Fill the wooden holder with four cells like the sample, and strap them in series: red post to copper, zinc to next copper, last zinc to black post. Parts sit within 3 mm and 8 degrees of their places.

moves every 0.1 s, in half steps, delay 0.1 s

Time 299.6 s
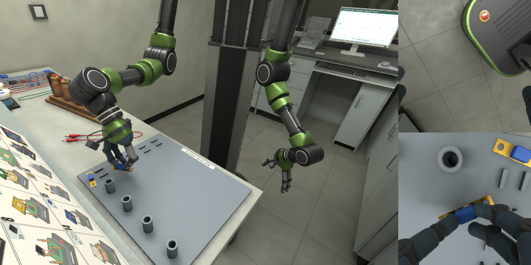C534 R449610357499600500407499538012t500485645i512518646m488510645e463555445 L592667409495599514459485590126t500575645i512426647m488426647e573561446

R524544500
R510532502
hold
hold
R500500502500500500500
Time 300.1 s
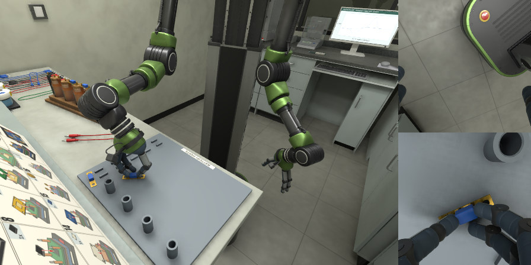C534 R454617357500600500403500525012t500485645i512518646m488510645e464555444 L592667409495599514459485590126t500575645i512426647m488426647e573561447

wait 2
Rt500502500i500496499
Rt500501500i500499500
Rt500499500i500502500m500502500
Rt500497500i500503500m500503500
Rt500496500i500504500m500505500
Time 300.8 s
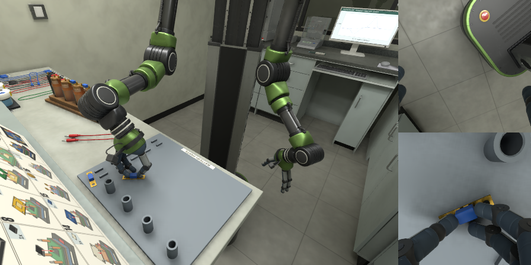C534 R454617357500600500403500525014t500484645i512520647m488511645e463554444 L592667409495599514459485590126t500575645i512426647m488426647e573561446

R500500502t500496500i500504500
Rt500496500m500503500
hold
Rt500497500i500502500
hold
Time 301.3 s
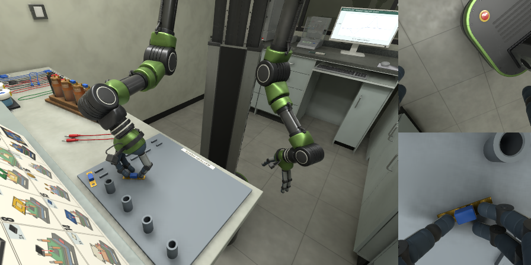C534 R454617357500600500403500525023t500480645i512523646m488516645e463554444 L592667409495599514459485590126t500575645i512426647m488426647e573561446

hold
hold
R502484502
R502466502500502500500i500497501m500505502
R500446502500516500500t500502500i500498500m500502501
R500438502500534500500t500505499i500496499m500499500
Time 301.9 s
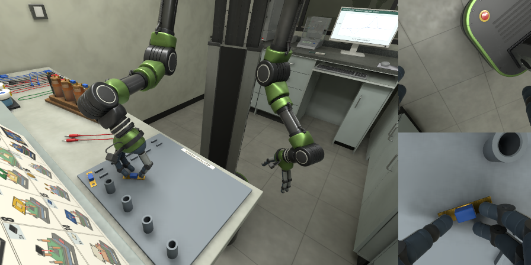C534 R454615357500600500403500525025t500478645i512524646m488516645e464555444 L592667409495599514459485590126t500575645i512426647m488426647e573561446

R500446500500560500500t500500501i500499499m500501500
R500460498500582500500i500499500m500503501
R500474498500596500500i500499501m500503501
R500482498498604500500t500499500
R500486498498606500500
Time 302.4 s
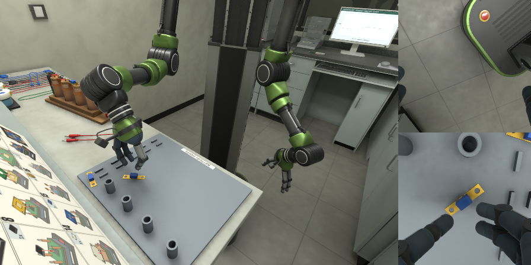C534 R453605357500600501425499566025t500478646i512521647m488520647e466557451 L592667409495599514459485590126t500575645i512426647m488426647e573561446

R501488496498604500500
R501496496498594500500
R501508496498582500500
R500520498498558500500
R500526500498536500500
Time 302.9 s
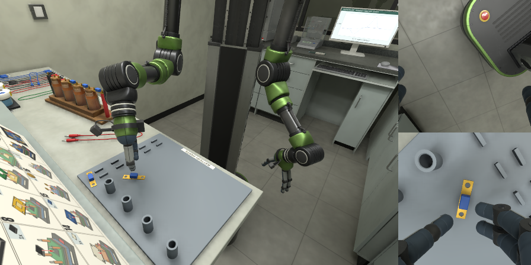C534 R453605356500600500481500598025t500478645i512520647m488520647e470559457 L592667409495599514459485590126t500575645i512426647m488426647e573561446

R500522502
hold
R502504502500502502500
hold
hold
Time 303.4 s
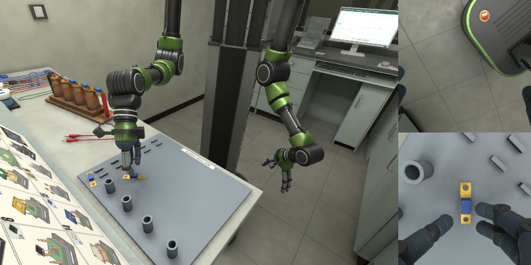C534 R453608356500600500492500600025t500478645i512520647m488520647e470559458 L592667409495599514459485590126t500575645i512426647m488426647e573561446

R500500502
R500502502500502500500
R497508504500508498500
R497518504500512498500
R495532503500514500500
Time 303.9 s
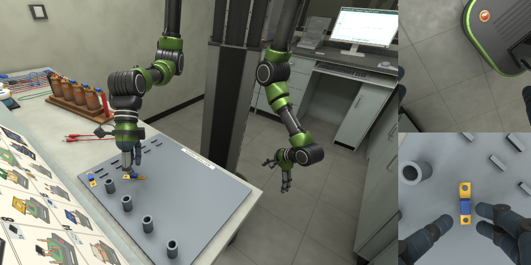C534 R453609356500600500496500600025t500478645i512520647m488520647e470559458 L592667409495599514459485590126t500575645i512426647m488426647e573561446

R497540504500512500500t500505500i500494500m500495500
R497542504
R500534502t500505500i500494500m500495500
Rt500505500i500494500m500495500
Rt500505500i500494500m500495500
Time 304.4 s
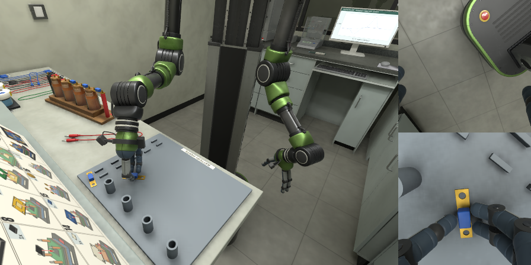C534 R453617356500600500501500600014t500484645i512514647m488515647e470559458 L592667409495599514459485590126t500575645i512426647m488426647e573561446

Rt500505500i500494500m500495500
Rt500502499i500497499m500498499
Rt500505497i500495497m500496498
R500498502t500509496i500492496m500493497
R500484502t500510496m500493497
R497464504i500492497
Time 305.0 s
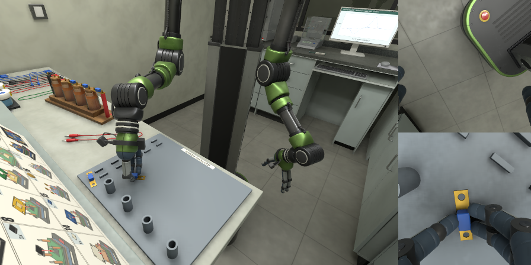C534 R453617356500600500501500600010t500486645i512512647m488513647e470559458 L592667409495599514459485590126t500575645i512426647m488426647e573561446

R487442516500502500500m500493497
R470428534500504500500
R446432560500506500500
R426444583500510500500
R411458597500512500500
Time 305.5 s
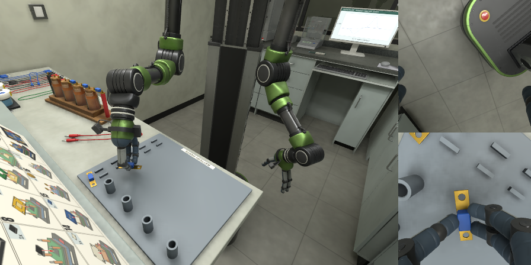C534 R448606361500600500503500600010t500486645i512512647m488512646e470560463 L592667409495599514459485590126t500575645i512426647m488426647e573561446

R406466604502512500500
R404470606502512500500
R404472606502512500500
R404472606502512500500
R403472608502512500500
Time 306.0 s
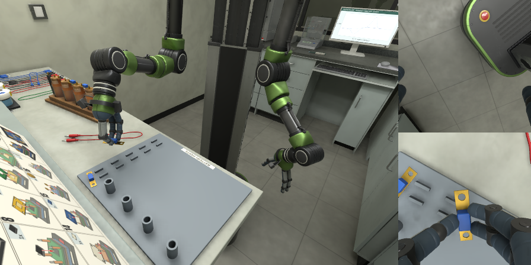C534 R429599381501600500511500599010t500486645i512512647m488512646e472561473 L592667409495599514459485590126t500575645i512426647m488426647e573561446

R403472608502512502500
R403472608502514502500
R404472606502514502500
R404472606502514500500
R404472606502512500500
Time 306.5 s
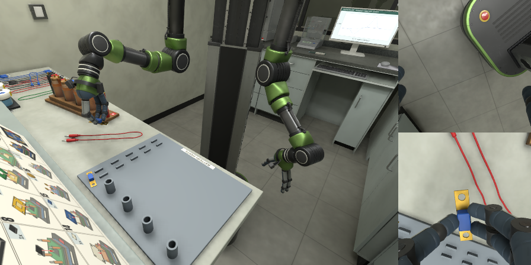C534 R412594400500600500519500598010t500486645i512512647m488512646e474561476 L592667409495599514459485590126t500575645i512426647m488426647e573561446

R402472605502512500500
R402472605502512502500
R404472606502512502500
R404472606502512502500
R404472606502512500500
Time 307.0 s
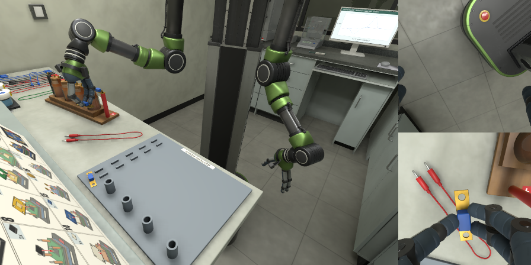C534 R390589423500600501528499596010t500486645i512512647m488512646e468561474 L592667409495599514459485590126t500575645i512426647m488426647e573561446

R404472606500512500500
R403472608500514500500
R403470608500514500500
R403470608502514500500
R406470606502512502500
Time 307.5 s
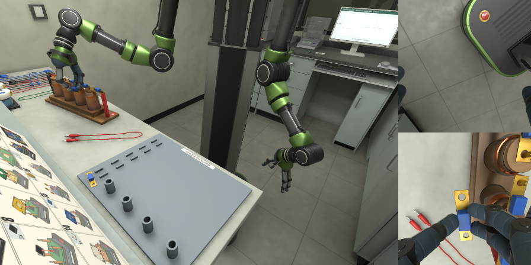C534 R373584442501600500536499593010t500486645i512512647m488512646e458560474 L592667409495599514459485590126t500575645i512426647m488426647e573561446

R406472606502512502500
R406472606502512502500
R406472604502512500500
R413480597502512500500
R426490583502510500500
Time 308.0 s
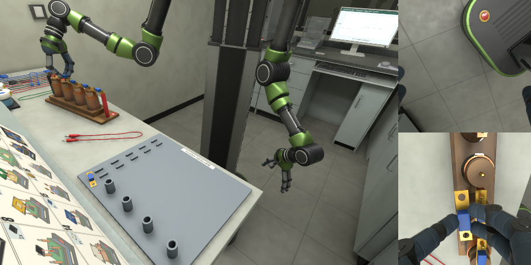C534 R354579463500600501544499590010t500486645i512512647m488512646e441555477 L592667409495599514459485590126t500575645i512426647m488426647e573561446

R448508560
R469520538500504502500
R487520518
hold
hold
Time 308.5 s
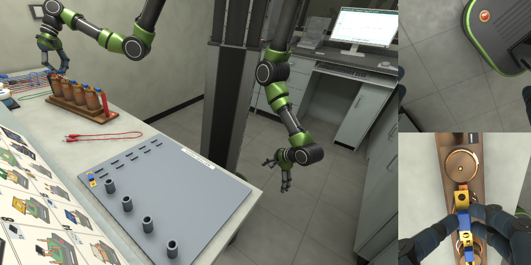C534 R343580475500600501548499588010t500486645i512512647m488512646e433551481 L592667409495599514459485590126t500575645i512426647m488426647e574561446

hold
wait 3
R506496501
hold
hold
hold
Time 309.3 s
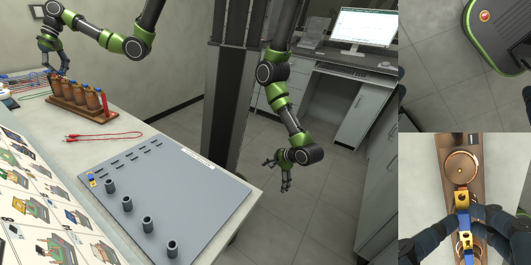C534 R343581475500600501548499588010t500486645i512512647m488512646e433552481 L592667409495599514459485590126t500575645i512426647m488426647e573561446

hold
R504504501504502501500
R504510501506504499500
R504516499
R504522501
R502524500
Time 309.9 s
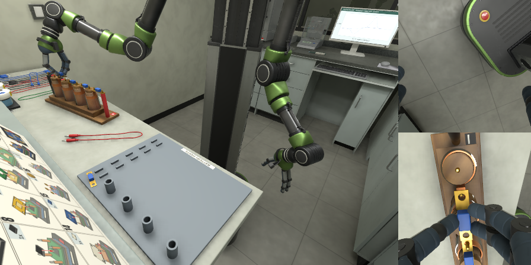C534 R343583475501600504550496587010t500486645i512512647m488512646e434552481 L592667409495599514459485590126t500575645i512426647m488426647e573561446

R502524500
R502516500
hold
hold
hold
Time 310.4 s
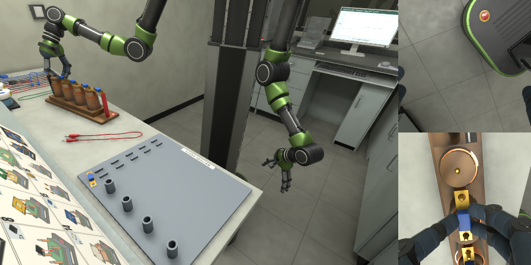C534 R343586474501600504550496587010t500486645i512512647m488512646e434552480 L592667409495599514459485590126t500575645i512426647m488426647e573561446

hold
Rt500505498i500496498m500497499
R502500502t500501500i500499500m500499500
Rt500498500i500502500m500501500
Rt500497500i500503500m500503500
Rt500496500i500504500m500504500
Rt500494500i500507500m500506500
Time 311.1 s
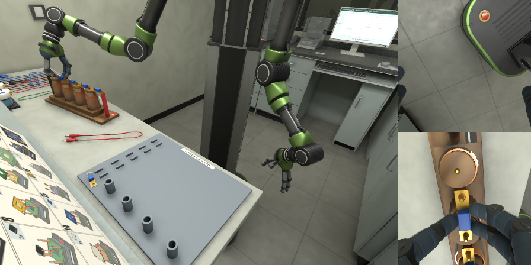C534 R343587475501600504550496587013t500484645i512514647m488514647e434552480 L592667409495599514459485590126t500575645i512426647m488426647e573561446

Rt500496500
hold
Rt500499500i500501500m500502500
R504488501
R504470499
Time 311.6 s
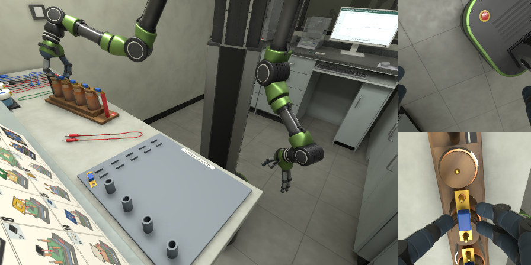C534 R343586475501600504550496587025t500479645i512521647m488520647e434552481 L592667409495599514459485590126t500575645i512426647m488426647e573561446

R510454487500496500500
R523446469500488500500
R542456440500480500500
R561478413498470500500
R575498391498462498500
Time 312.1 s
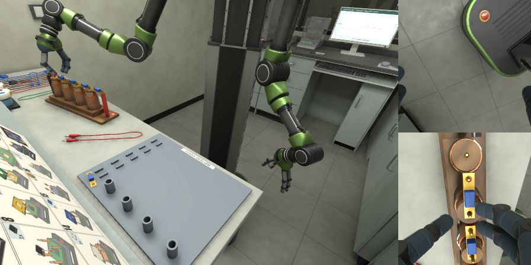C534 R346579469500600504544496590025t500479645i512520647m488520647e434552479 L592667409495599514459485590126t500575645i512426647m488426647e573561446

R583510380498458498500
R585516376498456498500
R585520376498458498500
R585520376498458498500
R583520378498458498500
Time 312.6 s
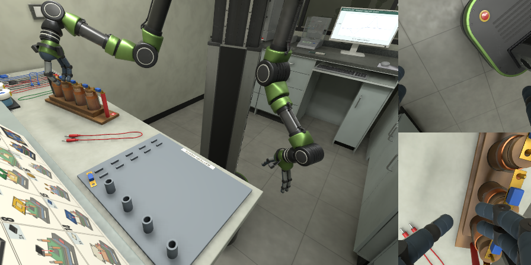C534 R362581445500600504517496598025t500478645i512520647m488520647e443556473 L592667409495599514459485590126t500575645i512426647m488426647e573561446

R583520378498456498500
R583520376496456497500
R585520376496456499500
R585520376496456499500
R585520376498458500500
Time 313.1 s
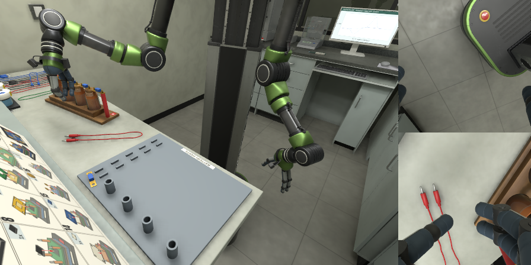C534 R378586420500600503487497599025t500478645i512520647m488520647e450558468 L592667409495599514459485590126t500575645i512426647m488426647e573561446

R583520376498458498500
R583520376498458498500
R583518376496456497500
R583520378496456499500
R585520378496456499500
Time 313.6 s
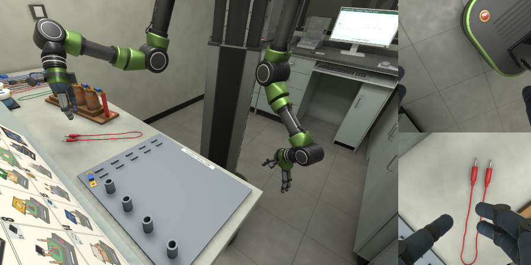C534 R394590395500600502459498591025t500478645i512520647m488520647e453557461 L592667409495599514459485590126t500575645i512426647m488426647e573561446

R583520378498456500500
R583518376498458500500
R583520376498458500500
R583520376496458499500
R578526385496460499500
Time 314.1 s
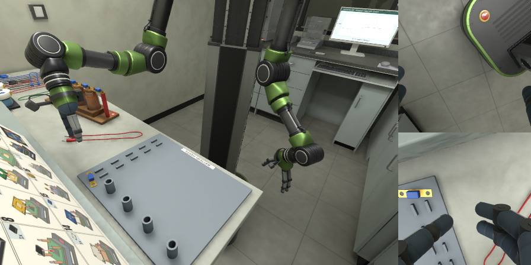C534 R410594370499600502434498575025t500478645i512520647m488520647e452554450 L592667409495599514459485590126t500575645i512426647m488426647e573561446

R569536398496464499500
R553546424498472498500
R534548453498482500500
R518538477
R507522493
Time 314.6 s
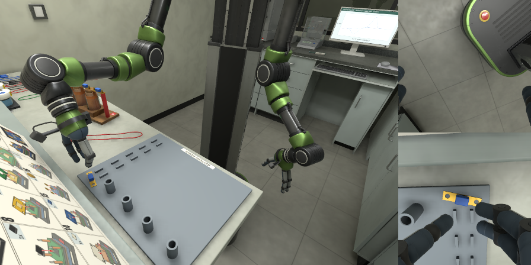C534 R421602353500600501420499560025t500478645i512520647m488520647e451549438 L592667409495599514459485590126t500575645i512426647m488426647e573561447

hold
R502502502
hold
hold
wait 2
R500498502
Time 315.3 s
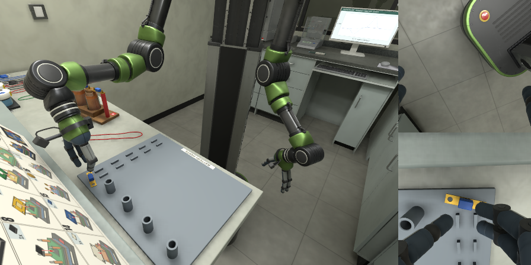C534 R422605352500600500419500559025t500478645i512520647m488520647e451549437 L592667409495599514459485590126t500575645i512426647m488426647e573561447

hold
R500500502
R500500502
hold
R500498502
hold
Rt500499500i500501500m500501500
R500502502498500502500
R500510500497498506500
R498522498494498511500t500499500m500501500
R499534496492498513500
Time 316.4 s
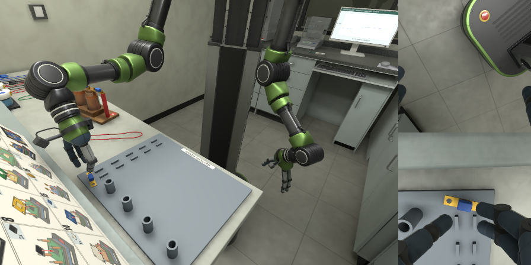C534 R422605352498600499419499559027t500478645i512521647m488521647e451550438 L592667409495599514459485590126t500575645i512426647m488426647e573561447

R498546498
R500552500495500507500t500504500i500495500m500495500
R500548502t500505500i500494500
R502538502500500502500i500494500m500495500
R500522502t500505500m500495500
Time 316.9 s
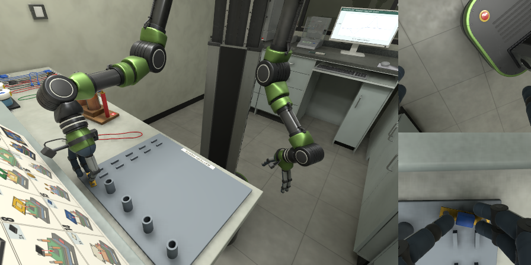C534 R421614351492600496419496558020t500481645i512517647m488518647e453551439 L592667409495599514459485590126t500575645i512426647m488426647e573561447

Rt500503499i500497499m500497499
Rt500505498i500495498m500495498
R500502502t500505498
Rt500506498i500496498m500494498
hold
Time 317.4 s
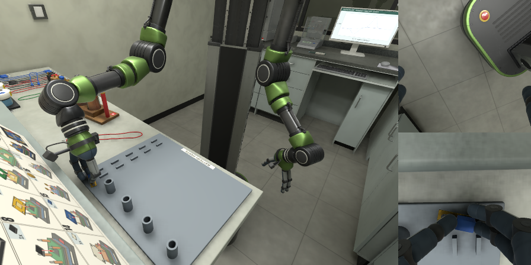C534 R421616351492600496419496558014t500483645i512511645m488517646e453550439 L592667409495599514459485590126t500575645i512426647m488426647e573561447

R500492502
R502478502i500499500
R508456503500506500500
R520432503500514500500
R543426507500530500500
R569434511500548500500
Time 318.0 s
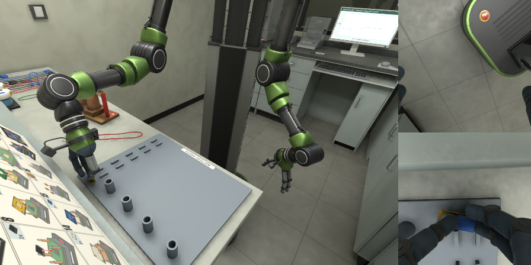C534 R422611351492600496420496560012t500484645i512510645m488517647e454551440 L592667409495599514459485590126t500575645i512426647m488426647e573561447

R593456515500564498500
R605476517500576498500
R609498516498580500500
R607518516498578500500
R593540513498566502500
